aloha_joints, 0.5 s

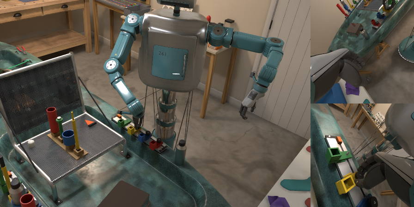R joints 53 13 -78 60 83 -98 -132, 361 -109 30, 1 0 -100, -100 4 -1, 24, tips 15 25 124, 24 63 126, 6 63 126. L joints 54 88 -58 104 96 -68 -26, 364 460 247, -24 20 -95, -73 61 31, 40, tips 15 -19 124, 24 -74 125, 6 -74 126. Torso joints 467. Base. Camera 1637 217 1066, -82 -15 -55, -22 97 6
[0.945, 1.537, -1.009, 1.811, 1.671, -1.183, -0.459, 0.41, 0.015, -0.019, 0.124, 0.024, -0.074, 0.125, 0.006, -0.074, 0.126, 0.930, 0.222, -1.354, 1.050, 1.451, -1.714, -2.296, 0.25, 0.015, 0.025, 0.124, 0.024, 0.063, 0.126, 0.006, 0.063, 0.126, 0.467, 0.000, 0.000, 0.000]

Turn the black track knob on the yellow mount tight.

[0.944, 1.536, -1.009, 1.811, 1.670, -1.182, -0.459, 0.41, 0.016, -0.020, 0.124, 0.024, -0.074, 0.125, 0.006, -0.073, 0.125, 0.694, 0.530, -1.101, 1.425, 1.476, -1.231, -1.422, 0.06, 0.016, 0.038, 0.121, 0.023, 0.058, 0.124, 0.006, 0.056, 0.122, 0.468, 0.000, 0.000, 0.000]
